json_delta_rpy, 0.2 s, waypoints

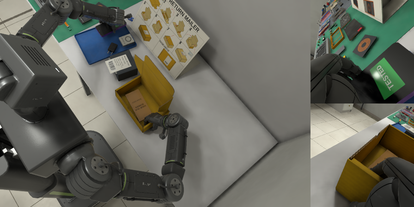R 396 -116 775, -28 -3 -96, -12 99 0, 17, tips 13 24 105, 17 54 106, 3 54 105, -11 55 102, -23 56 92. L 557 463 811, -1 1 -100, 0 -100 -1, 69, tips 14 1 106, 17 -80 106, 3 -82 106, -11 -82 102, -23 -78 90. Base. Camera 121 -323 1934, 30 23 -93, 79 -60 11

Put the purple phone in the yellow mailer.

{"right": {"position": {"x": -0.4, "y": -0.1, "z": -0.4}, "rotation": {"roll": 0.1, "pitch": -0.4, "yaw": 0.1}, "grip": 0.21, "thumb": {"thumb_x": -0.2, "thumb_y": -0.3, "thumb_z": 0.2}, "index": {"index_x": 0.0, "index_y": -0.1, "index_z": 0.0}, "middle": {"middle_x": 0.0, "middle_y": -0.6, "middle_z": -0.2}, "ring": {"ring_x": 0.0, "ring_y": -0.4, "ring_z": -0.1}, "little": {"little_x": 0.0, "little_y": -0.4, "little_z": 0.0}}, "left": {"position": {"x": -8.3, "y": -15.4, "z": 23.0}, "rotation": {"roll": 0.0, "pitch": 0.1, "yaw": -6.0}, "grip": 0.68, "thumb": {"thumb_x": -3.0, "thumb_y": -20.0, "thumb_z": 1.0}, "index": {"index_x": -0.1, "index_y": 12.3, "index_z": 1.0}, "middle": {"middle_x": 0.0, "middle_y": 4.2, "middle_z": -0.1}, "ring": {"ring_x": -0.3, "ring_y": 4.6, "ring_z": 0.1}, "little": {"little_x": 0.0, "little_y": -1.0, "little_z": 0.1}}, "base": {"forward": -0.3, "left": -0.1, "turn_left": 0.0}}
